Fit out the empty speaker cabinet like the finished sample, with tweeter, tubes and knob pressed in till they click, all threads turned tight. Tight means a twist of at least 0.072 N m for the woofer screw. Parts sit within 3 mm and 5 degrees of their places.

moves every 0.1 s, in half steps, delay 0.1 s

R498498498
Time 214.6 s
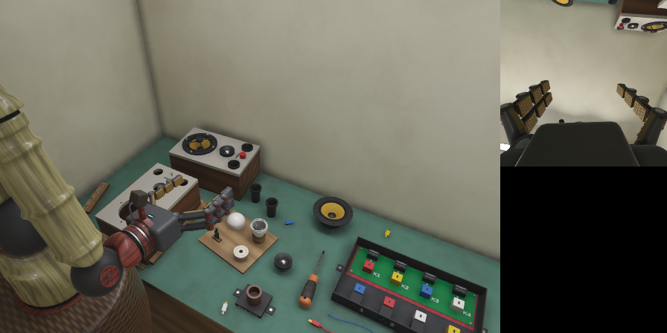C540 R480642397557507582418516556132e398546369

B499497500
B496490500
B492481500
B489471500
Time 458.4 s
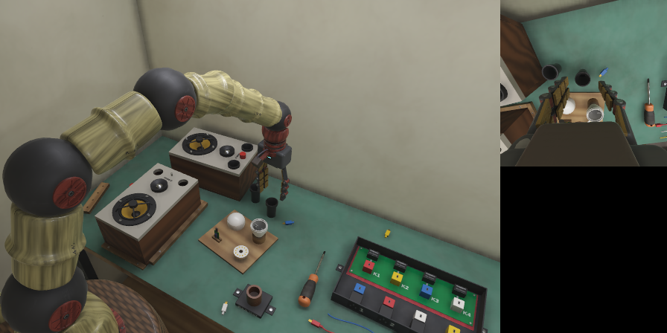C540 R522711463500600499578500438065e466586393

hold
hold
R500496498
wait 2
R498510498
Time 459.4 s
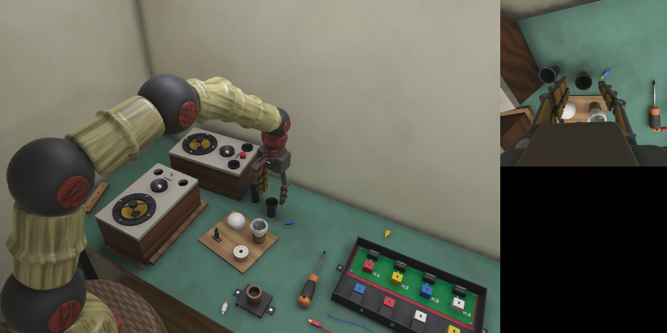C540 R521717464500600499578499438065e466589394

R500522496
R500510496
hold
hold
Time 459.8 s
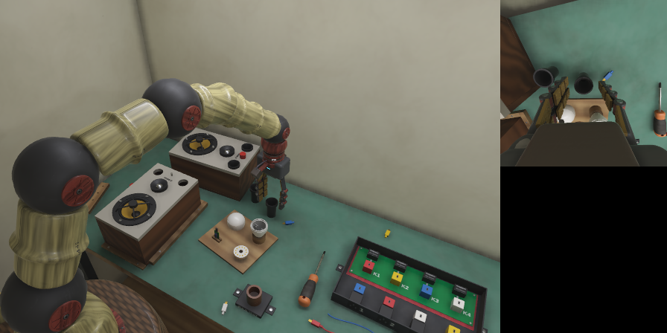C540 R521722464500600499578499438065e467592396

R500496498500500500463
hold
hold
hold
hold
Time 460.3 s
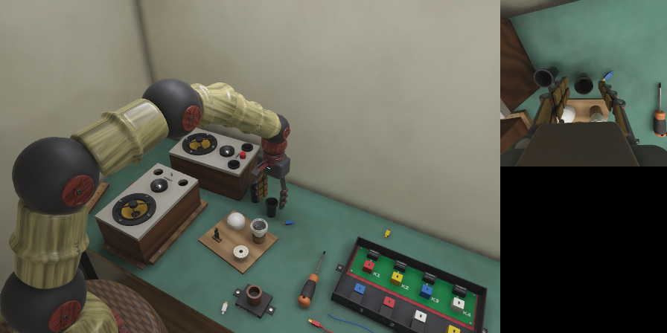C540 R521722464500600499578499438063e467592396

hold
hold
hold
hold
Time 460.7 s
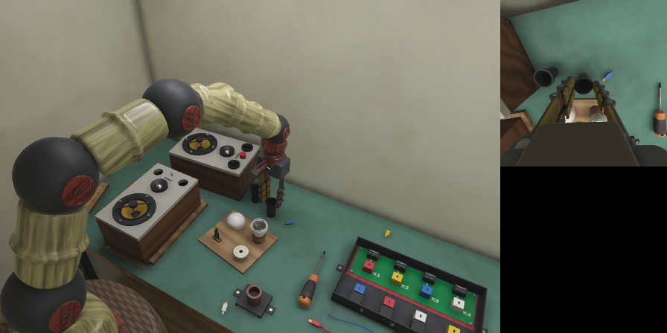C540 R521722464500600499578499438041e467592396

hold
hold
hold
hold
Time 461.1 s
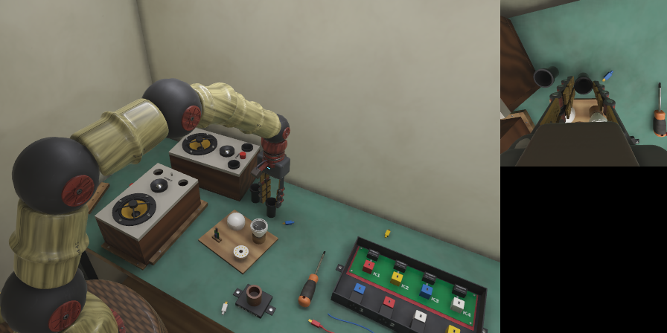C540 R521722464500600499578499438040e467592396

hold
R494478498
R490458498500498500500
R486430499500496500500
R480414497500492502500
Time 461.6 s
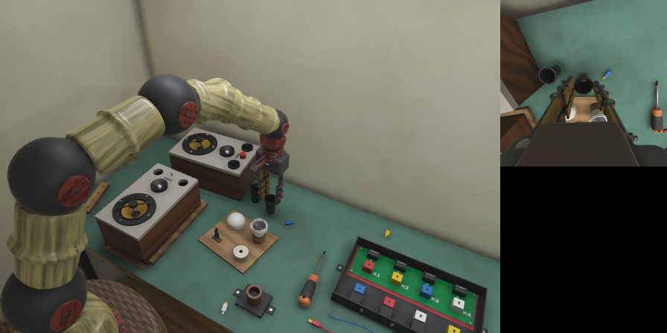C540 R520714464500600499579499439040e465588394

R478400497502486502500
R478394497504482502500
R476394499510482496500
R472396501517482489500
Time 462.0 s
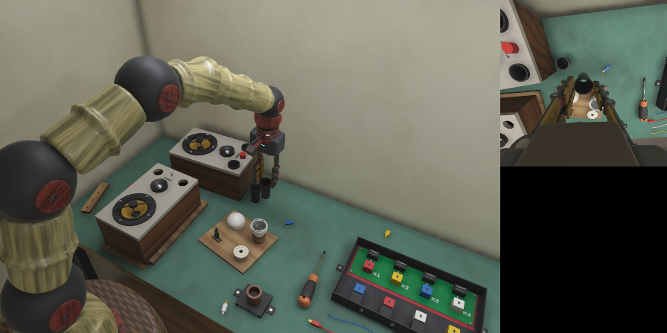C540 R515694464501600503585501448040e458575387

R458408500523482485500
R444420501527480483500
R428442503527480483500
R414460506525482487500
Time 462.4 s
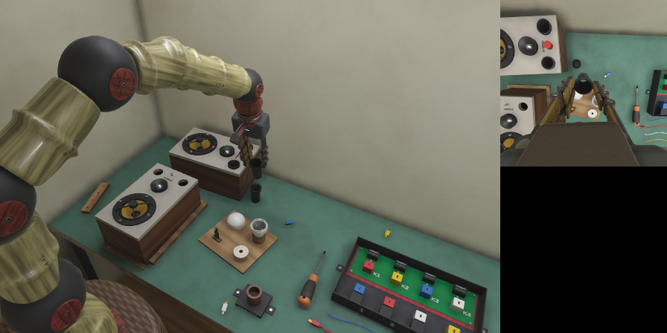C540 R504678465511597522592498460040e444563372

R402478506518482493500
R398488505512480499500
R396494505504480502500
R394498503500480506500
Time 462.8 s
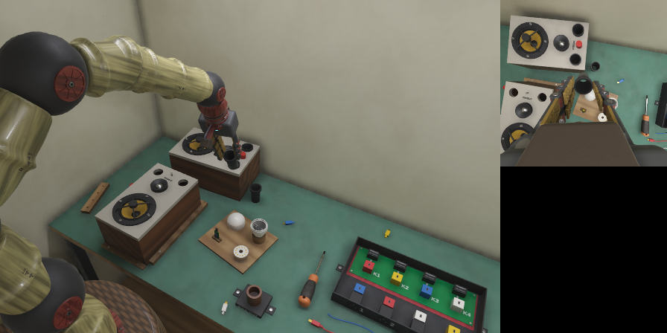C540 R483675467511594533596498473040e433559362

R394504503494480508500
R396506501490480510500
R406510500479480513500
R420516500471480515500
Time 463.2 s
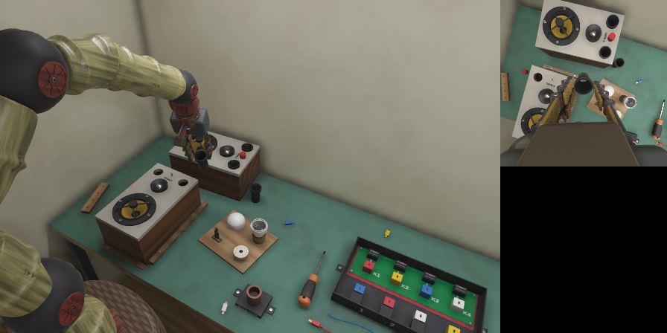C540 R462677467502596526599501486040e429558364

R442526499467482515500
R462536498467484513500
R480534497475488511500
R488526495484490507500
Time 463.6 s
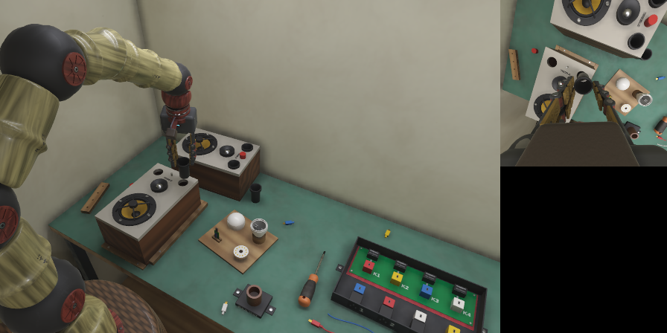C540 R453683468493600506600507496040e431560374

R494516494492492504500
R496510494496494502500
R498504496
R498502498
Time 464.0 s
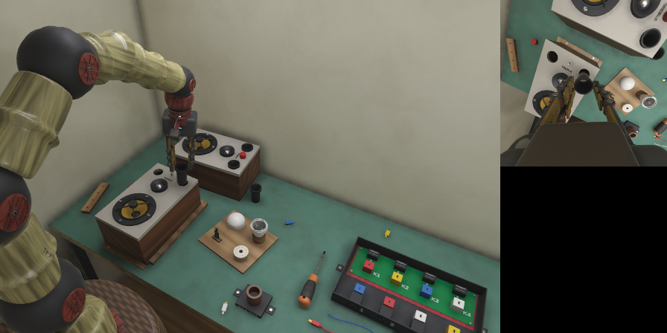C540 R452687467490599500599510500040e432563380

R500500498498500500500
hold
hold
hold
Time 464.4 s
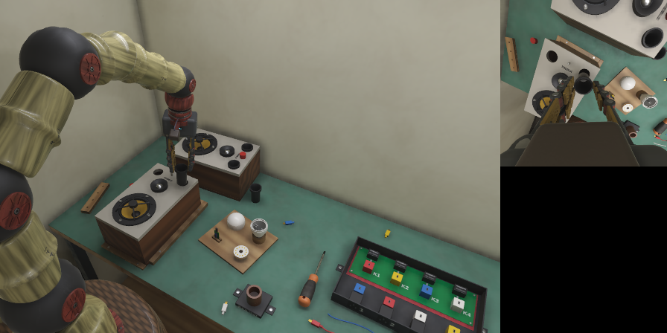C540 R452687468490599499599510500040e432564382

R502496502502500500500
R502500508
R502502508
R500504502
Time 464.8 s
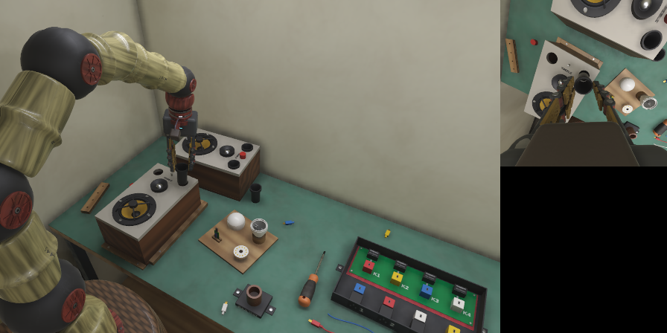C540 R452688469490599499599510500040e433564382

R502502496502500498500
R504500494
R500500496500500494500
R494500498500500490500
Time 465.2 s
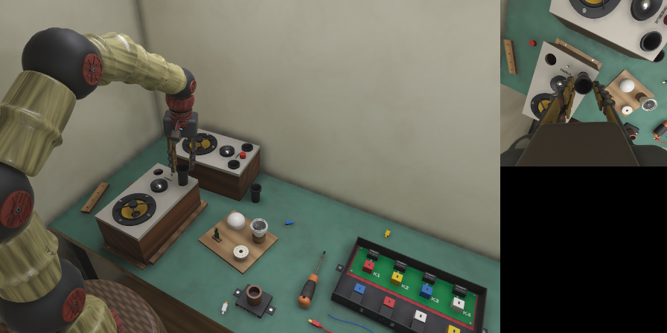C540 R452689469491600500600509500040e433565382

R488502497501500486500
R488502497501500486500
R492504498
R500502498
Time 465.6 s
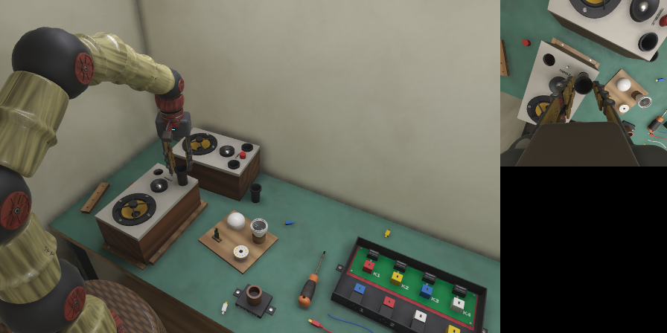C540 R450690469501600500600499501040e429564382

hold
hold
hold
R498496496500500498500
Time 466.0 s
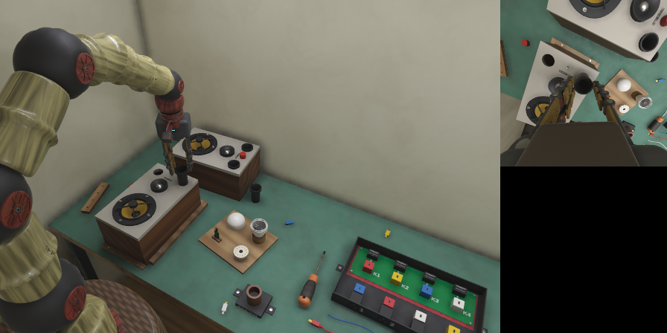C540 R450690469500600500600500501040e430564382

hold
R500504496
R502516496
R502532496
